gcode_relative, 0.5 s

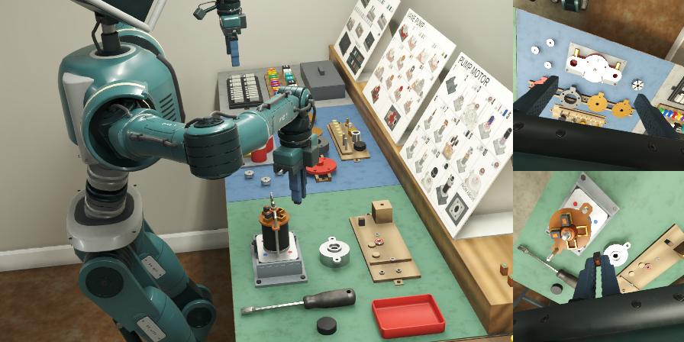R 380 -254 168, 1 0 -100, 66 75 1, 9. L 327 349 302, 0 0 -100, 0 100 0, 110. Base. Camera 153 -1460 845, 10 89 -45, 98 -15 -8

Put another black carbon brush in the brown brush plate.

T1 G91 G1 X-32.8 Y-13.0 Z-0.1 A-0.4 B0.0 C-7.4 S6.9
